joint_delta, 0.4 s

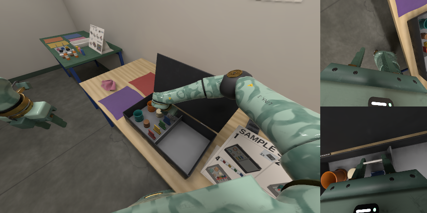R joints 87 18 -116 82 -150 98 102, 537 -183 87, 29 -44 -85, -82 -57 1, 44. L joints 110 71 -106 119 -122 94 15, 431 335 261, 17 -2 -99, -8 -100 0, 50. Torso joints 379. Base. Head -12 48. Camera 129 -16 615, 65 -14 -74, -21 -98 0

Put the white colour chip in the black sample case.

R496498500495499497500494 B500500500
